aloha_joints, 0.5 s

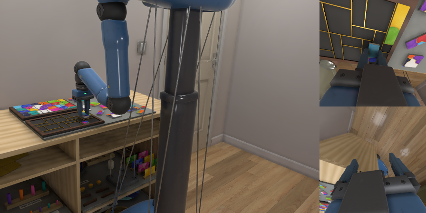R joints 52 30 84 0 -114 0, 403 -624 131, 0 0 -100, -78 -62 0, 94. L joints 0 -15 129 0 -113 2, 326 213 59, 0 -1 -100, 2 -100 1, 28. Torso joints 727. Base. Camera -867 860 532, 68 -67 -30, -69 -72 6
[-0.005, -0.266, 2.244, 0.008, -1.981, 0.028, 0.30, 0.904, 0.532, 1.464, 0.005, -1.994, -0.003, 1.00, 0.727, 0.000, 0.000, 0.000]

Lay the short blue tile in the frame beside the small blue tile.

[0.067, -0.282, 2.229, -0.002, -1.950, -0.066, 0.23, 0.904, 0.531, 1.465, 0.004, -1.994, -0.003, 1.00, 0.727, 0.000, 0.000, 0.000]
